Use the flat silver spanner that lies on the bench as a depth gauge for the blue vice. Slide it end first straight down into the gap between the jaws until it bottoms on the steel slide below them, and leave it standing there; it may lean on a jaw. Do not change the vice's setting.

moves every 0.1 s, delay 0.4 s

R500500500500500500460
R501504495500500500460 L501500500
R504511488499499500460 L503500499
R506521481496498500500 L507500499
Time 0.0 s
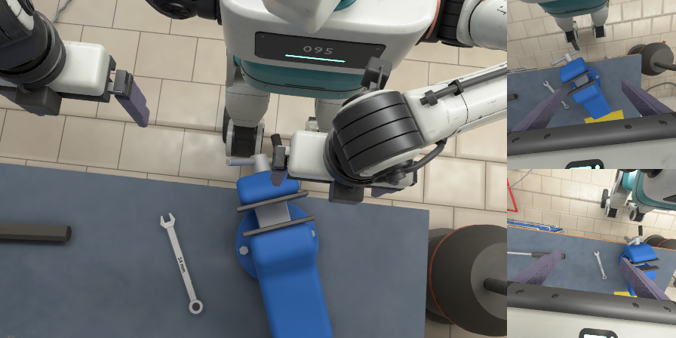C579 R449651297500600500599500489128e425617360 L529662275500600500599500489128e596615303

R508531474491496499460 L511500499
R509541471488493498460 L514500499
R509547470486492498466 L517500498
R509550470484492498500 L520500498
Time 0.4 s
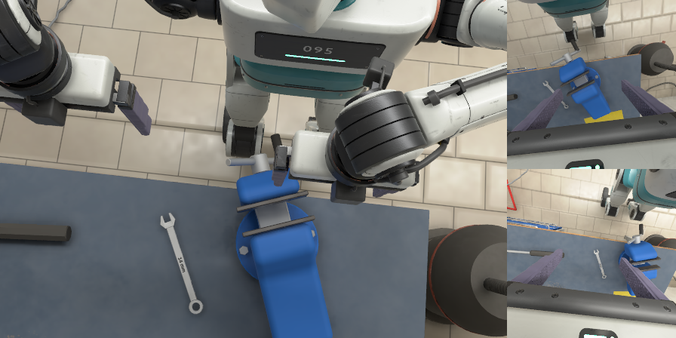C579 R451654294500600499599500490113e425617359 L530662275500600500599500489128e596615303

R509552471484491498500 L520500498
R509552473484491498500 L520500498e516501504
R508553473484492497500 L520500497e516501505
R509552474484492497500 L520500498
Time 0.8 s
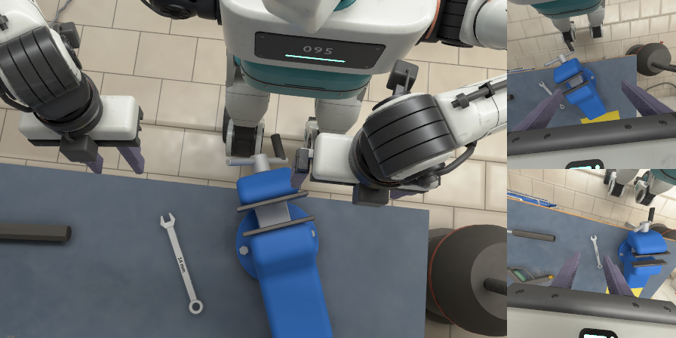C579 R454670283502599484600497498050e419622358 L536662274500600500599500489128e602616303

R509552474484491498500 L520500498
R509551474484491498500 L520500497
R509551474484492498500e487527487 L520500498
R509548475485492498500 L518500498
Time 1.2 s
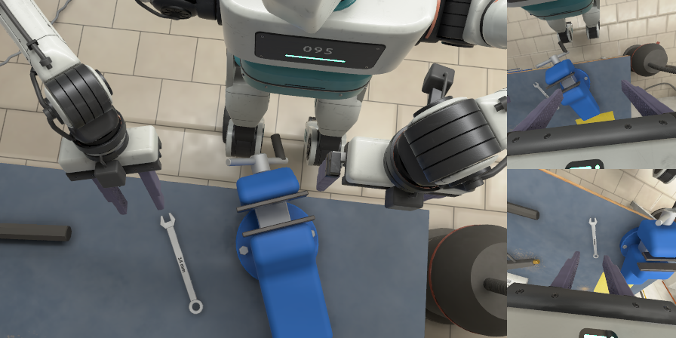C579 R458696269510591459599495514050e409634358 L546662273500600500599500489128e610617305

R509544477486493498500 L515500498
R507536480490495499500 L511500499
R505526485495497500500 L507500499
R503515490 L504500499
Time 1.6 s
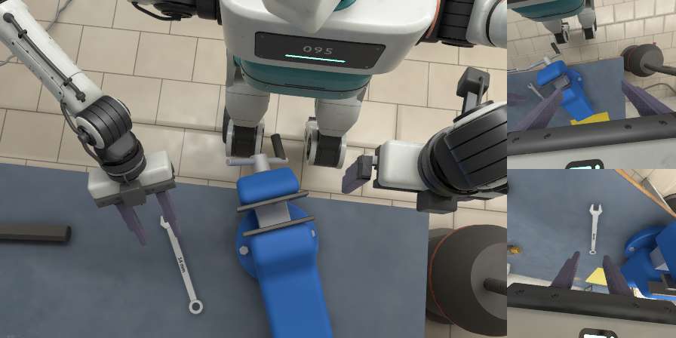C579 R462719258519579441596498527050e403645353 L554662272500600500599500489128e617619306

R501506496499500500500
hold
hold
R499501500
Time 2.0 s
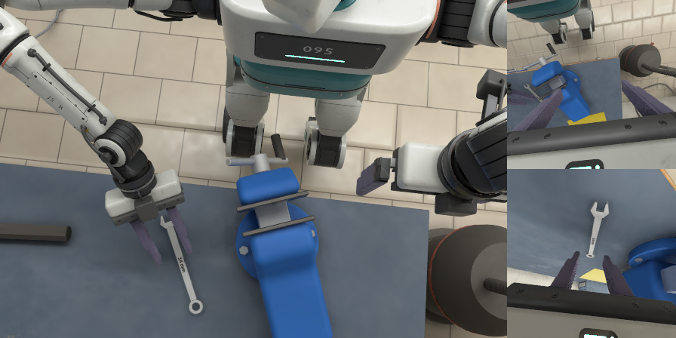C579 R465733250524571434594500534050e402653344 L559662271500600500599500489128e621620306

R500505498
R501510497
R503515494
R503519493
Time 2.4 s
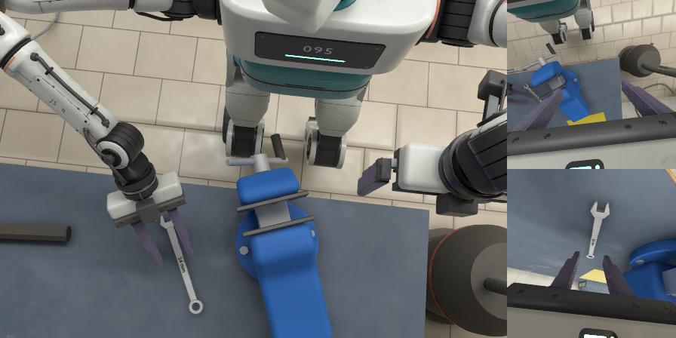C579 R465733249524571434594500534050e402654343 L559662271500600500599500489128e621620306

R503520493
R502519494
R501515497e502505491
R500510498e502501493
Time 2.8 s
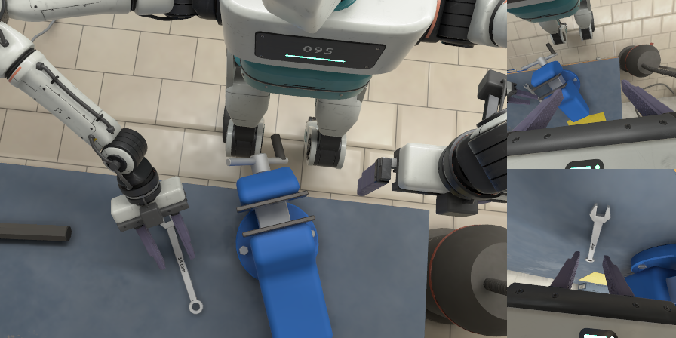C579 R466739248524571434594500534050e402656339 L559662271500600500599500489128e621620306

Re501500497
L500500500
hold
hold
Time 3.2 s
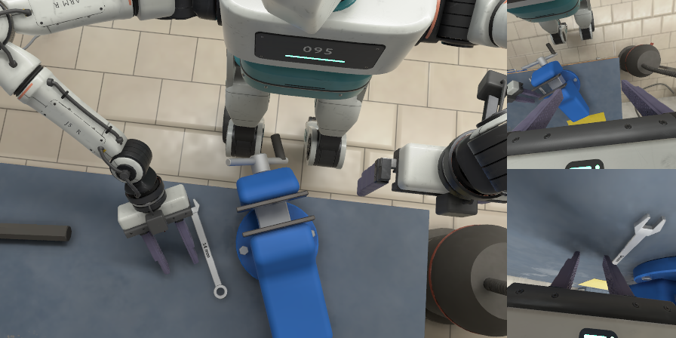C579 R467746245524571434594500534050e403659334 L559662271500600500599500489128e621620306

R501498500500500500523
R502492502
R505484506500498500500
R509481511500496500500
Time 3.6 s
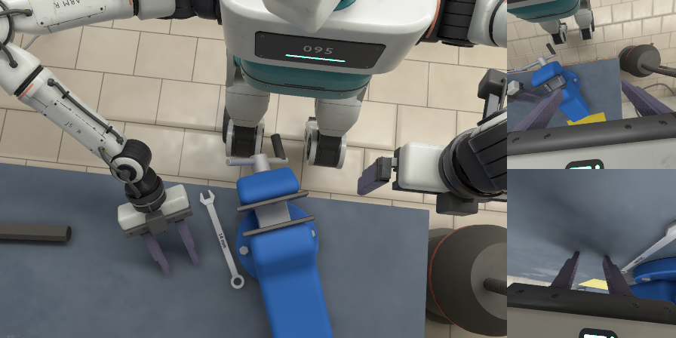C579 R467746245524571433594500534050e403659333 L559662272500600500599500489128e621620306

R516485518500493500500
R521493524500490500500
R523498527500490500500
R522501526500492500500
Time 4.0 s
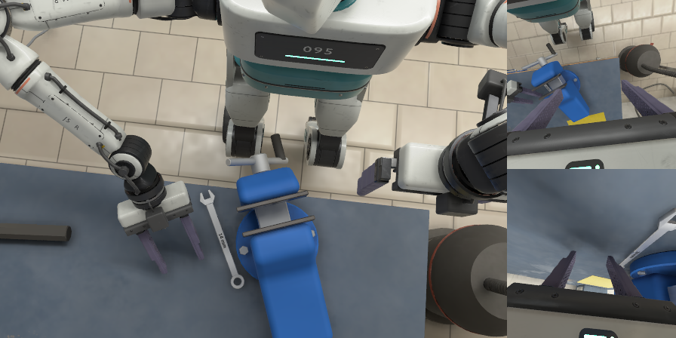C579 R469741247526571434593500536073e403657335 L559662272500600500599500489128e621620306

R516509517500495500500
R510516507
R505515501
R503511499
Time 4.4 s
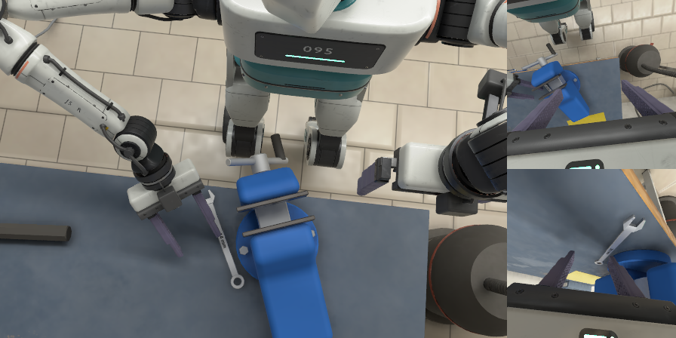C579 R478738258534570438588500548073e402654339 L559662272500600500599500489128e621620306

R501509498
R501509498e503500492
Re503497494
hold
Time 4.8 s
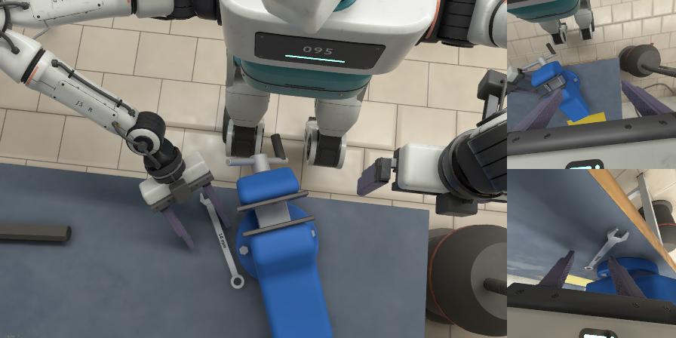C579 R482744261536571439586500551073e402659337 L559662272500600500599500489128e621620306

hold
hold
R500503500501500500496
hold
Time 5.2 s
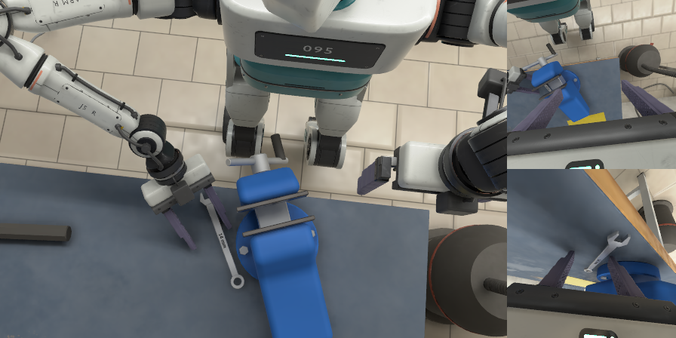C579 R482746260536570439586500551073e402660335 L559662272500600500599500489128e621620306

hold
hold
hold
R500503500501500500496
hold
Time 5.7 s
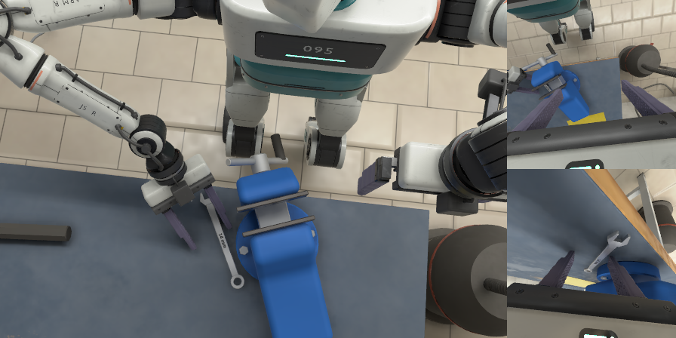C579 R482746260536570439586500551073e403659335 L559662272500600500599500489128e621620306

R501503500500500500496
hold
R500504500501500500496
hold
